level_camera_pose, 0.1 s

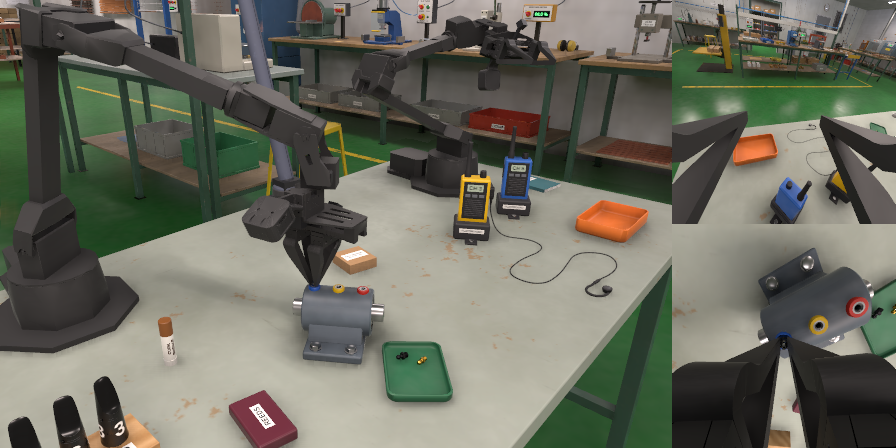R -33 358 654, 0 100 0, 85 0 -53, 6. L 428 129 1175, 43 25 -87, -88 -8 -46, 66. Camera 1250, 0 39 92, 100 0 0
R492590414500600500585500447006 L607532544543525413412492454066

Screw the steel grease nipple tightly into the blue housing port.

R492590414500600500585500447000 L607532544543525413412492453066
